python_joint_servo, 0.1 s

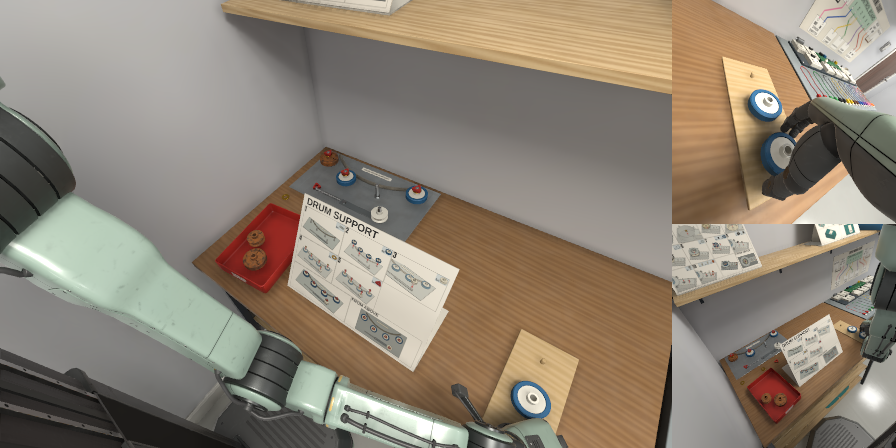R joints 70 21 65 20 -54 -34, 362 -555 37, 0 1 -100, 73 -68 -1, 88, tips 20 3 149, 31 109 150, 8 109 150, -13 49 79. Torso joints 821. Base. Camera 123 -403 855, 45 47 -76, 62 -77 -10
arm.servo_j([1.218, 0.369, 1.129, 0.342, -0.943, -0.590])
arm.gripper.move(0.088)
arm.move_thumb(0.020, 0.003, 0.149)
arm.move_index(0.031, 0.109, 0.150)
arm.move_middle(0.008, 0.109, 0.150)
arm.move_ring(-0.013, 0.049, 0.079)
torso.move(0.821)
base.move(0.000, 0.000, 0.000)

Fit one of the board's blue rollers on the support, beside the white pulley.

arm.servo_j([1.219, 0.367, 1.129, 0.343, -0.938, -0.592])
arm.gripper.move(0.084)
arm.move_thumb(0.020, 0.005, 0.149)
arm.move_index(0.031, 0.106, 0.150)
arm.move_middle(0.008, 0.106, 0.150)
